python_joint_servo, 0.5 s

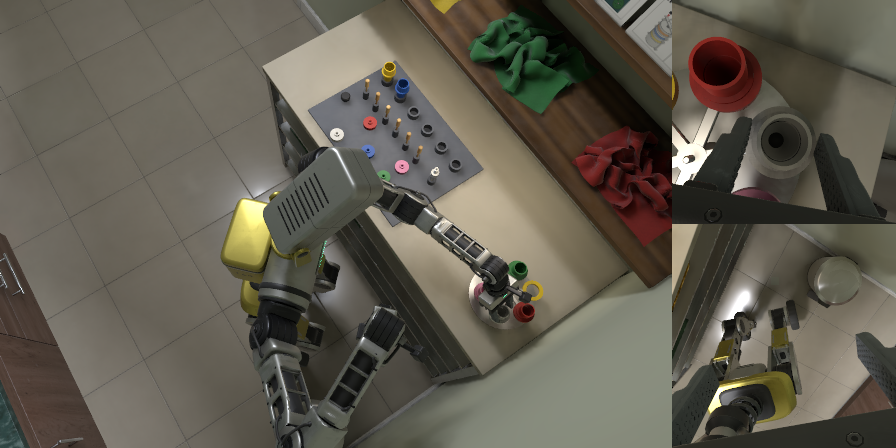R joints 141 49 -90 110 137 -112 71, 281 -189 473, 0 0 -100, 0 -100 0, 110. L joints 56 4 -42 56 -141 70 -5, 643 35 98, 41 -29 -86, -58 -81 0, 51. Torso joints 465. Base. Camera 218 -345 1666, -7 32 -95, 97 24 1
right.servo_j([2.455, 0.852, -1.565, 1.928, 2.395, -1.950, 1.245])
right.gripper.move(0.110)
left.servo_j([0.979, 0.076, -0.724, 0.970, -2.465, 1.221, -0.095])
left.gripper.move(0.051)
torso.move(0.465)
base.move(0.000, 0.000, 0.000)

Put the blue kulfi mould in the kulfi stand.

right.servo_j([2.456, 0.851, -1.565, 1.926, 2.396, -1.951, 1.245])
left.servo_j([0.902, 0.261, -0.675, 1.363, -2.474, 1.509, 0.111])
